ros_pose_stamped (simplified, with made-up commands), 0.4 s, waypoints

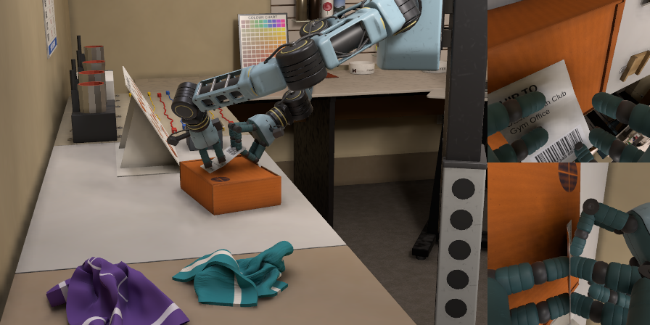R 474 221 114, 68 54 -50, 39 31 87, 0, tips 19 -4 107, 19 6 107, -19 6 107, -19 -4 106. L 518 226 103, -9 -63 -77, 45 -72 54, 36, tips 19 26 110, 19 -26 111, -19 -26 111, -19 26 111. Base. Camera -50 1961 575, 26 -93 -26, -96 -27 -2
right_pose: {position: {x: 0.4741, y: 0.2214, z: 0.1141}, orientation: {x: 0.377, y: 0.780, z: 0.450, w: 0.217}}
right_gripper: {position: 0.0000}
right_thumb: {thumb_x: 0.0186, thumb_y: -0.0041, thumb_z: 0.1070}
right_index: {index_x: 0.0186, index_y: 0.0057, index_z: 0.1073}
right_middle: {middle_x: -0.0186, middle_y: 0.0056, middle_z: 0.1069}
right_ring: {ring_x: -0.0186, ring_y: -0.0040, ring_z: 0.1062}
left_pose: {position: {x: 0.5180, y: 0.2265, z: 0.1028}, orientation: {x: 0.919, y: 0.202, z: -0.117, w: 0.318}}
left_gripper: {position: 0.0364}
left_thumb: {thumb_x: 0.0186, thumb_y: 0.0262, thumb_z: 0.1105}
left_index: {index_x: 0.0186, index_y: -0.0264, index_z: 0.1111}
left_middle: {middle_x: -0.0186, middle_y: -0.0262, middle_z: 0.1108}
left_ring: {ring_x: -0.0186, ring_y: 0.0264, ring_z: 0.1110}
base: {forward: 0.0000, left: 0.0000, turn_left: 0.000}

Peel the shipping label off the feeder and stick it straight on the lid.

right_pose: {position: {x: 0.4761, y: 0.2235, z: 0.1132}, orientation: {x: 0.377, y: 0.780, z: 0.450, w: 0.217}}
right_thumb: {thumb_x: 0.0186, thumb_y: 0.0061, thumb_z: 0.0996}
right_index: {index_x: 0.0186, index_y: -0.0123, index_z: 0.0874}
right_middle: {middle_x: -0.0186, middle_y: -0.0123, middle_z: 0.0831}
right_ring: {ring_x: -0.0186, ring_y: 0.0106, ring_z: 0.0937}
left_pose: {position: {x: 0.5166, y: 0.2253, z: 0.0922}, orientation: {x: 0.919, y: 0.202, z: -0.117, w: 0.318}}
left_gripper: {position: 0.0365}
left_thumb: {thumb_x: 0.0186, thumb_y: 0.0267, thumb_z: 0.1110}
left_index: {index_x: 0.0186, index_y: -0.0269, index_z: 0.1113}
left_middle: {middle_x: -0.0186, middle_y: -0.0265, middle_z: 0.1109}
left_ring: {ring_x: -0.0186, ring_y: 0.0266, ring_z: 0.1111}
